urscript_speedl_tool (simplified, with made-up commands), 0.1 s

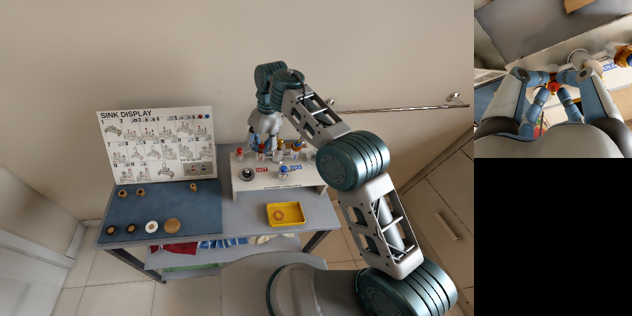R 89 532 504, 0 100 0, 48 0 -88, 26, tips 0 -21 158, 20 0 158, 0 24 158, -22 0 157. Base. Head -5 50. Camera 726, 0 77 64, 100 0 0

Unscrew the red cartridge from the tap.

speedl(in_tool([0.000, 0.000, 0.000, 0.00, 0.00, 0.00]), a=5)
rq_move(244)
set_thumb([0.000, 0.103, -0.046])
set_index([-0.144, 0.000, -0.063])
set_middle([0.000, -0.143, -0.071])
set_ring([0.145, 0.000, -0.062])
set_base([0.000, 0.000, 0.00])
set_head([0.00, 0.00])
